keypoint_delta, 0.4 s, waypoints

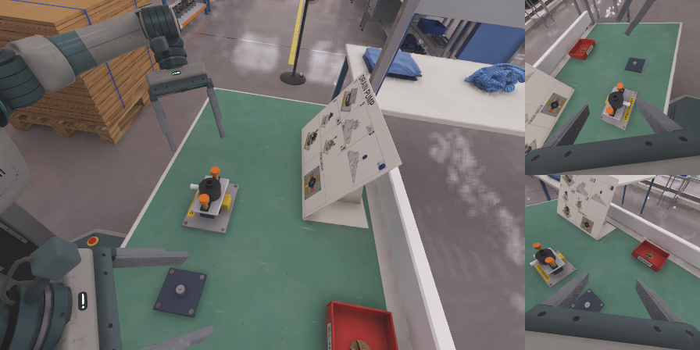R -80 403 103, 63 71 32, 46 0 -89, 110. L -127 393 450, 32 77 -55, -92 12 -36, 110. Base. Camera 590, 6 75 66, 100 -8 0

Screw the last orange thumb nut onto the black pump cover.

R500500500 L493500506510475474496508508 B500500500
